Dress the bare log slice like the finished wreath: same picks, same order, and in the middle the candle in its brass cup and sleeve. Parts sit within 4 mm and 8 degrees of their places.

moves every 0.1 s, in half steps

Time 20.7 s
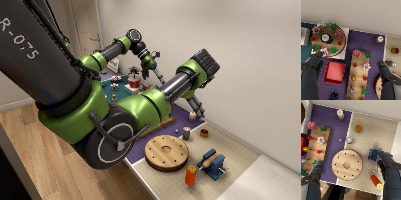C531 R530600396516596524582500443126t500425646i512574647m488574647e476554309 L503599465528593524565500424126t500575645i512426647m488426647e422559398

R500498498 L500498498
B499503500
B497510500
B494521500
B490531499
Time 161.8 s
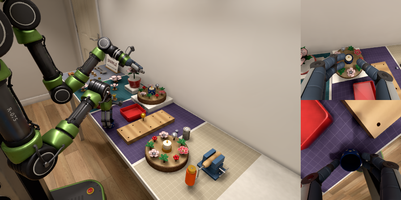C531 R442645438500600499499499400053t500464645i512534647m488535647e407610344 L482596494570564530540499408026t500522646i512479647m488479646e379610453

Rt500504500i500495500m500496500
Rt500505500i500494500m500495500
Rt500505500m500495500
Rt500505500i500494500m500495500
Rt500500501i500498500m500495500
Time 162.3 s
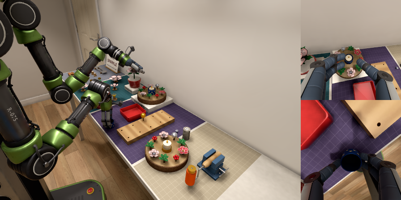C531 R442645438500600499499499400044t500469645i512529647m488530647e407610344 L482596494570564530540499408026t500522646i512479647m488479646e379610453

Rt500499500i500499499m500498500
Rt500504499i500497499m500498499
Rt500508498i500495499m500497499
hold
Rm500496499
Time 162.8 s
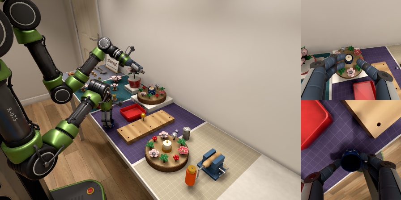C531 R442645438500600500499500400042t500470645i512529647m488529647e407610344 L482596494570564530540499408026t500522646i512479647m488479646e379610453

Rt500505499
hold
hold
R500480498
R500460498
R504438497
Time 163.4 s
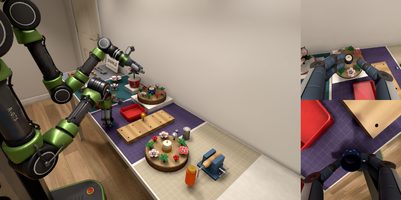C531 R442642438500600500499500400042t500470645i512529647m488529647e408610344 L482596494570564530540499408026t500522646i512479647m488479646e379610453

R505426493
R512418488
R518418485
R529420479
R536426472
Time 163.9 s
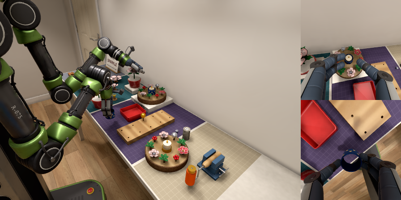C531 R445628436500600500499500400042t500470645i512529647m488529647e410610349 L482596494570564530540499408026t500522646i512479647m488479646e379610453

R549434464500502500500
R559442454500504500500
R578454443500508500500
R594464432500512500500
R607476422500512500500
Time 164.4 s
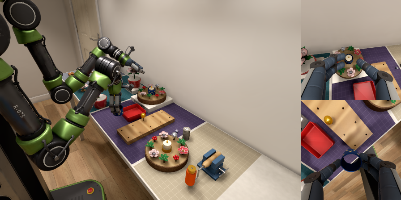C531 R460616425500600500494500400042t500470645i512529647m488529647e414610352 L482596494570564530540499408026t500522646i512479647m488479646e379610453

R612488417500512500500
R616494414500510500500
R616498416500510498500
R616498414498510498500
R616498414498510498500
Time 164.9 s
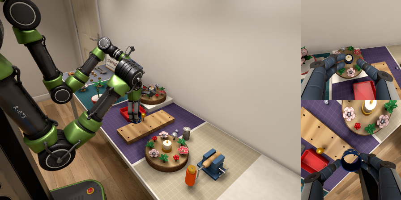C531 R481615411499600501488500401042t500470645i512529647m488529647e421609352 L483596494570564530540499408026t500522646i512479647m488479646e379610453

R617498414498510498500
R616500416500510498500
R612500419500510498500
R603502424500510500500
R585514437500508500500
